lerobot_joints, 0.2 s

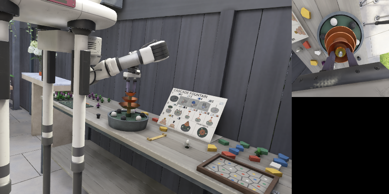R joints 51 113 -84 122 -67 82 168, 624 95 239, 0 0 -100, -99 12 0, 35. Torso joints 690. Base. Camera -301 -890 446, 73 66 -17, 68 -72 11
{"j1.pos": 51.0, "j2.pos": 113.5, "j3.pos": -84.2, "j4.pos": 122.1, "j5.pos": -67.1, "j6.pos": 82.1, "j7.pos": 167.6, "grip.pos": 32, "t1.pos": 689.8, "forward.pos": 0.0, "left.pos": 0.0, "turn_left.pos": 0.0}

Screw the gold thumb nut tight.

{"j1.pos": 50.5, "j2.pos": 109.7, "j3.pos": -82.3, "j4.pos": 122.0, "j5.pos": -69.3, "j6.pos": 85.7, "j7.pos": 146.9, "grip.pos": 40, "t1.pos": 689.9, "forward.pos": 0.0, "left.pos": -0.1, "turn_left.pos": 0.0}
